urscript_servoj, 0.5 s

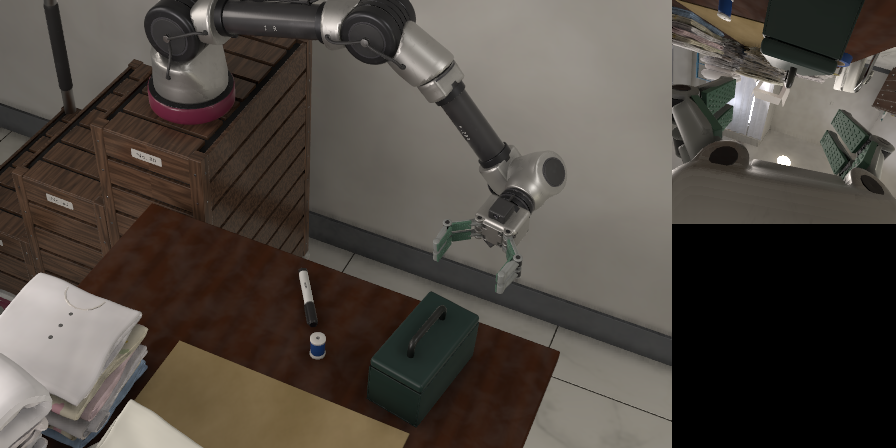R joints 1 69 68 -76 90 -42, 961 -345 168, -19 -97 -17, 98 -19 1, 112. Camera 1235 -1533 1419, -29 66 -70, 90 43 3
servoj([0.0137, 1.1962, 1.1842, -1.3210, 1.5664, -0.7351])
rq_move(0)

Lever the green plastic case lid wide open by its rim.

servoj([0.0872, 1.2514, 1.1897, -1.3837, 1.4999, -0.6886])
